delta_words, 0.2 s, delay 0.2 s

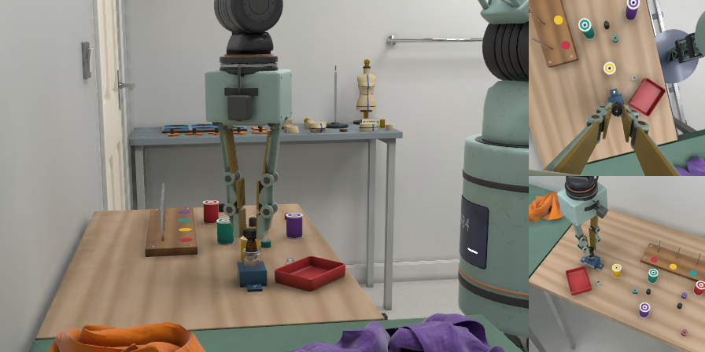R -24 287 1119, 0 100 0, 96 0 -27, 24. Camera 389, 0 19 98, 100 1 0

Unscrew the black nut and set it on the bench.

R away 1 ccw 37 close 4
